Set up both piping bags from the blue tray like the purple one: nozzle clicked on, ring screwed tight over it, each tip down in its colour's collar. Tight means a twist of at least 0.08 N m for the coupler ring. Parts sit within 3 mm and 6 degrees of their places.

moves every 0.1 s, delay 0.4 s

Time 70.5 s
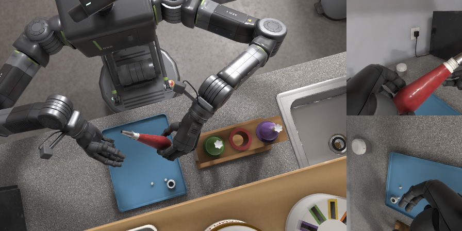C579 R460702253588519457474596488039t515520624i524574626m506574626r490540566l478539559e357701281 L491700267437576485506524597030t514474624i521427625m504430625r488440624l473440609e572701352

R518507480542537495500
R520507481542537497500
R523506482542537498500
R524507484541536498500
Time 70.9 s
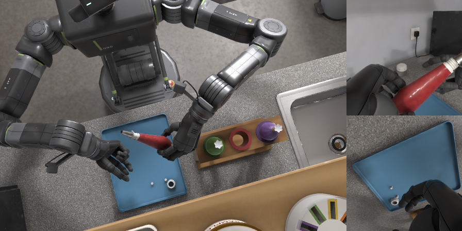C579 R464707243567535435495590544039t515520624i524574626m506574626r490540566l478539559e367701277 L491700267437576485506524597030t514474624i521427625m504430625r488440624l473440609e572701352

R526507486539534498500
R527508489536535498500
R532509492534539497500
R534510496531544497500
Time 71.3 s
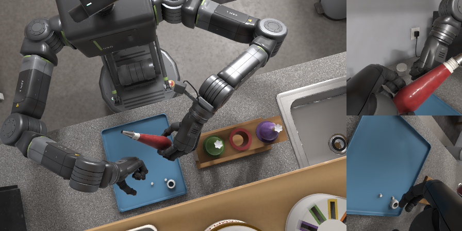C579 R474712235531578445537543582039t515520624i524574626m506574626r490540566l478539559e394696275 L491700267437576485506524597030t514474624i521427625m504430625r488440624l473440609e572701352

R532509501527548499500
R527510502522546501500
R521519499514532503500
R515529496508517505500e520504507
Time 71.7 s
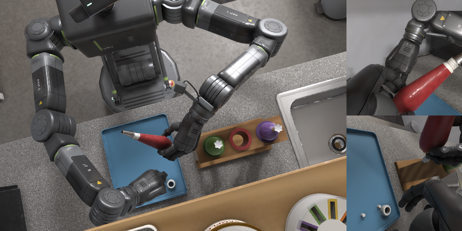C579 R485717234513596476573507568039t515520624i524574626m506574626r490540566l478539559e411694278 L492700267437576485506524597030t514474624i521427625m504430625r488440624l473440609e573701352

R508532496e513505505
R502525497e500506500
R498514500499500500500
hold
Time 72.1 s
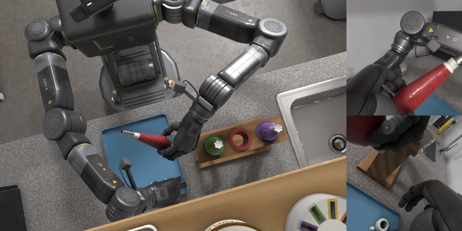C579 R496724235502600499598498521039t515520624i524574626m506574626r490540566l478539559e418696279 L491700267437576485506524597030t514474624i521427625m504430625r488440624l473440609e572701352

hold
R498499502
hold
hold
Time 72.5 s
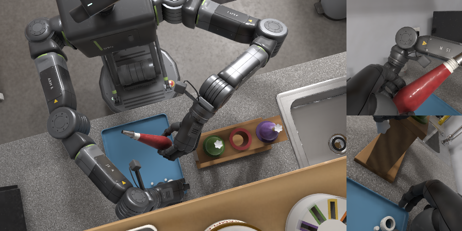C579 R497733234500600500598500518039t515520624i524574626m506574626r490540566l478539559e421698280 L491700267437576485506524597030t514474624i521427625m504430625r488440624l473440609e572701351

hold
R499499501
R499501501500501500500
R499507502500505500500
